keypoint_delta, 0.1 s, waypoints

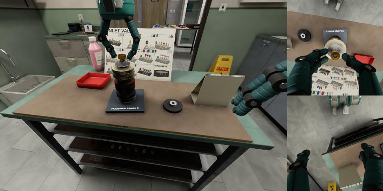R 218 111 94, 0 100 0, -88 0 47, 126, tips 0 -75 146, 12 74 147, -12 74 147. L -68 100 351, 0 100 0, -100 0 5, 34, tips 0 26 145, 12 -25 147, -12 -25 146. Base. Camera 306, 0 60 80, 100 0 0

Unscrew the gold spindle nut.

R499500500 L500500500520500545480500455t500500500i500500499m500499500 B499499500
